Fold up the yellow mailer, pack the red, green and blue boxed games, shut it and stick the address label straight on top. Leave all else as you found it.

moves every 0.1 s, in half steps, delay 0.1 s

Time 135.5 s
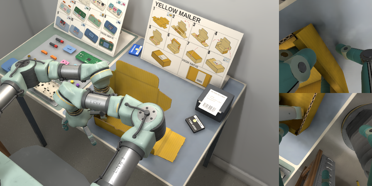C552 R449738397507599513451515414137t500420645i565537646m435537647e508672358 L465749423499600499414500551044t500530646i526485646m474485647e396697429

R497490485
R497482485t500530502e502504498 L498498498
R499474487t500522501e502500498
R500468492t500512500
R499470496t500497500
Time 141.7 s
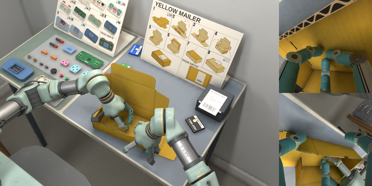C552 R499737377463591517417459539081t500452646i542524646m458524647e548697303 L488750409543588481420547536012t500510644i513493647m486492647e396721421

R517518534503464507500 Lt500522508
R517492534504448511500 Lt500523508
R514480530503436513500 Lt500524508
R507476522501430513500t500499500 Lt500525508
R502474517502426509500 Lt500526508
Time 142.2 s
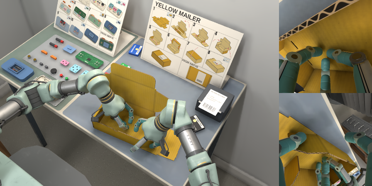C552 R503739383452588504413452509081t500451646i542524646m458524647e546697311 L488750409543588481420547536013t500511645i513493647m486492647e396720421

R496478511501426504500
R494482507502426498500 Lt500526507
R493488503501426496500t500501501 Lt500526507
R494490501503426495500 Lt500527507
R494494499503426495500
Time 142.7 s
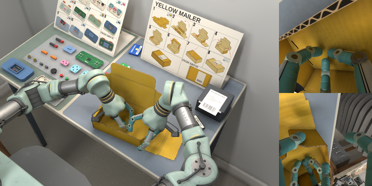C552 R503736384456587478422451461082t500450647i542524646m458524647e540685326 L488749408543588481420547537014t500513645i513493647m486492647e396720421

R494494499503424495500
R494496499503424495500 Lt500526508
R495500497508430493500t500502499
R493508492522452484500
R490516488540476476500 Lt500527508
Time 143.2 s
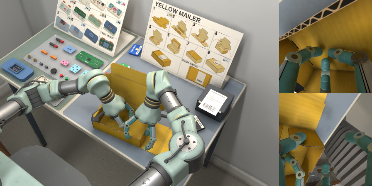C552 R503736383477590462454456423081t500451647i542524646m458524647e532675337 L488749409543588481420547537014t500513644i513493647m486492647e396720421

R489520485555492471500e549526433
R486520487557498473500e545534436
R489514494541500482500
hold
hold
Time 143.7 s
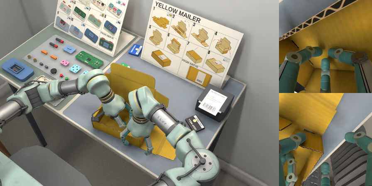C552 R502740382497600495454494411081t500452646i542524646m458524647e540679326 L488749409543588481420547537014t500514645i513493647m486492647e396720421

hold
hold
R499500496502500498500t500504500i496498500m504498500
R499502494t500505500
R499502496502500498500i496497500m504497500
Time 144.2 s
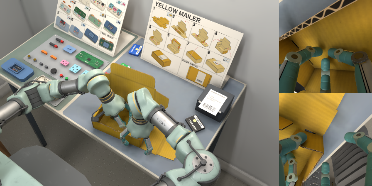C552 R502741381498600496454496411078t500453646i541524646m459523647e541679325 L488749409543588481420547537014t500514645i513493647m486492647e396720421

R500500502t500505500i496497500m504497500
R499500506t500505500i496498500m504497500
R498498508t500505500i496498500m505498500
R496498507t500505500i496498500m505498500
R494498507t500505500i496498500m505498500 Lt500526508
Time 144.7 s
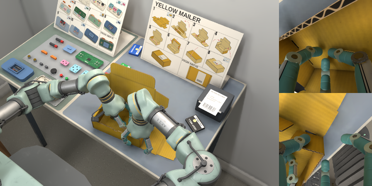C552 R502741382498600497454496411064t500460647i535520646m465520647e541680325 L488749409543588481420547537014t500514645i513493647m486492647e396720421

R492498507t500505500i496498500m505497500
R490498508t500505500i496498500m505497500
R488498508t500505500i496498500m505497500
R486498509t500505500i496498500m505497500
R482498508t500506500i496498500m505497500
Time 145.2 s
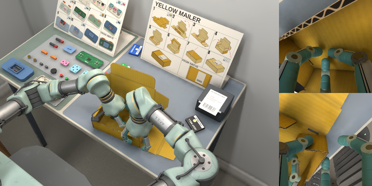C552 R501741384498600497454496411051t500466647i529517646m473516647e540679327 L488749409543588481420547537014t500514645i513493647m486492647e396720421

R480498508t500506500i496497500m505497500
R480498508t500501500i496497500m505497500
R480498508i496498500m505497499
R482498508i496498500m505497499
R482498508i496498500m505497500
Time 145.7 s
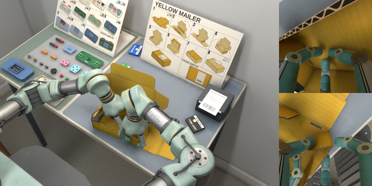C552 R497741385498600497454496411039t500469647i524514646m480512647e538680330 L488749409543588481420547537014t500514645i513493647m486492647e396720421

R484498507i496498500
R486498507i496498500m504498500
R489498506i496498500m504497500
R489498504i496497500m504497500
R491498504i496497500m504496500
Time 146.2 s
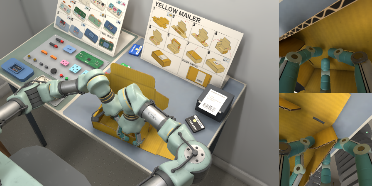C552 R494741387498600497454496411030t500469647i518511647m486509647e536680332 L488749409543588481420547537014t500514645i513493647m486492647e396720421

Ri496497500m504496500
R495498503i496498500m504496500 Lt500525507
Ri496498500m504495500
Ri495497500m505495500
Ri495497500m505495499
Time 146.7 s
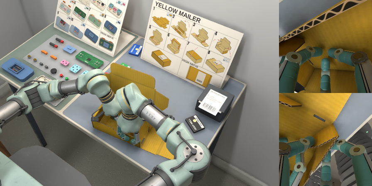C552 R493741387498600497454496411023t500468647i513508647m492507648e536680333 L488749409544588481420547537014t500514645i513493647m486492647e396720421

Rt500504499i496498498m505495497
Rt500512496i490494493m512491491
Rt500518493i484489488m519486485
Rt500517493i483489487m520485483
Rt500511496i482490488m520487485
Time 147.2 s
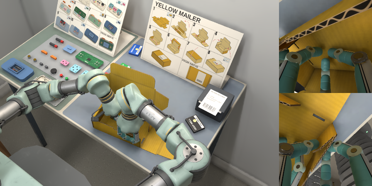C552 R493741387498600496454496411005t500481643i507503644m496502645e536680333 L488749409544588481420547537014t500514645i513493647m486492647e396720421

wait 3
Rt500508497i482492488m520488485
Rt500506498i486493492m516491489
Rt500502500i495498498m506497497
R504498501t500499500i501500500m499500500
R506498499t500498499i502501499m498501499
R511498496t500496499i503501499m497501499
R516498493t500496500i504501499m497501499
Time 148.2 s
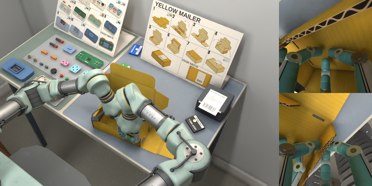C552 R493741387498600497454496411008t500481644i508504645m494504646e536680333 L488749409544588481420547537014t500514645i513493647m486492647e396720421

R521498490t500485502i517509501m482509499
R523498487t500482503i520512502m477512499
R526498485t500482503
R530498484t500490502i506505502m492505501
R532498484t500500501i500501501m500500501
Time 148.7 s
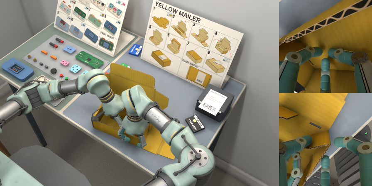C552 R498741385498600497454496411050t500461646i526514646m474515645e538680329 L488749409544588481420547537014t500514645i513493647m486492647e396720421

R532488484t500504500
R527474487t500505500i498499500
R524450493t500505499
R523436499500504500500t500505500
R532442503494530507500t500506500
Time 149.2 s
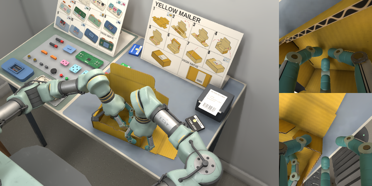C552 R505737382498600497454496411049t500462647i526515647m474515646e541677324 L488749409544588481420547537014t500514645i513493647m486492647e396720421

R545462501488560516500t500506500
R555478502485582521500
R557484502485590523500
R557484502484590525500
R555486502485590523500
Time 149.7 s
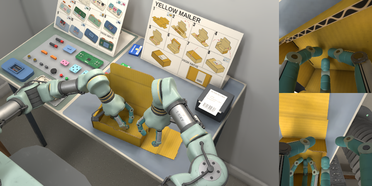C552 R514729382485599493422484440044t500470647i526515647m474515646e544675319 L488749409544588481420547537014t500514645i513493647m486492647e396720421

R558494504486588517500
R563508510490590510500
R570532517494590499500
R573552524496588489500
R562566524497574485500
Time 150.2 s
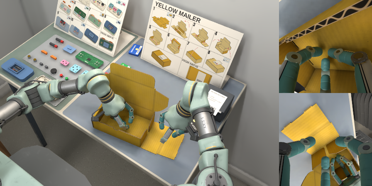C552 R528729384470595501405470505044t500470647i526515647m474515646e546680313 L488749409543588481420547537014t500514645i513493647m486492647e396720421

R547568518499556487500
R527546510500532492500
R509522504
hold
hold
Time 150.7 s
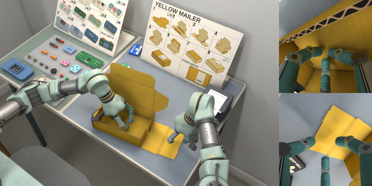C552 R539741388480597510412477542044t500470647i526515647m474515646e546688312 L488749409543588481420547537014t500514645i513493647m486492647e396720421

hold
R496522499
R492544500
R492550500
R491536502
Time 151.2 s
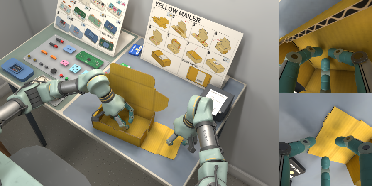C552 R538746388480597510412478542044t500470647i526515647m474515646e546690312 L488749409543588481420547537014t500514645i513493647m486492647e396720421

R496518501
R494506501
R489504504
R485504505 Lt500524507
R482504506t500499501
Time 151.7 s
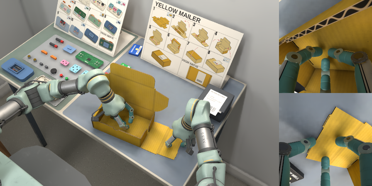C552 R537749388480598510412478542043t500471646i526515647m474515646e546693312 L488749409544588481420547537014t500514645i513493647m486492647e396720421

R482504506
R482504506t500498501
R485504505
R487504503500498502500
R489502502t500502500
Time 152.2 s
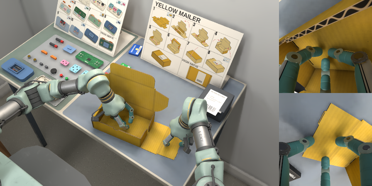C552 R535749389481598510412479542046t500468647i526515647m474515646e545693313 L488749409543588482420547537014t500514645i513493647m486492647e396720421

R489498502
R489490502t500504500
R491484502501500504500
R494478501t500504499
R491472502503500505500t500506498
